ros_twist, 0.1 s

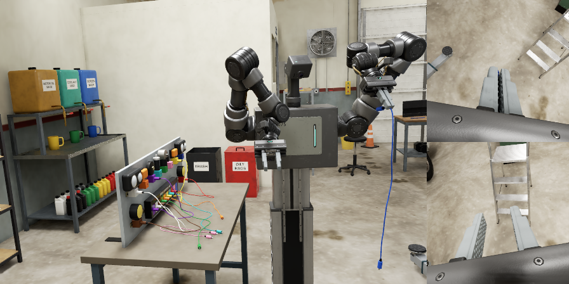R 528 -140 1272, 88 0 -47, 0 -100 0, 33. L 432 273 1453, 68 18 -71, 25 -97 0, 3. Base. Camera 1765 -235 1584, -98 -8 -17, -7 100 -5

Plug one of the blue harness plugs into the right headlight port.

right_twist: {linear: {x: 0.000, y: 0.000, z: 0.000}, angular: {x: 0.00, y: 0.00, z: 0.00}}
right_gripper: {position: 0.033}
left_twist: {linear: {x: 0.000, y: 0.000, z: 0.000}, angular: {x: 0.00, y: 0.00, z: 0.00}}
left_gripper: {position: 0.004}
cmd_vel: {linear: {x: -0.010, y: 0.000}, angular: {z: 0.01}}
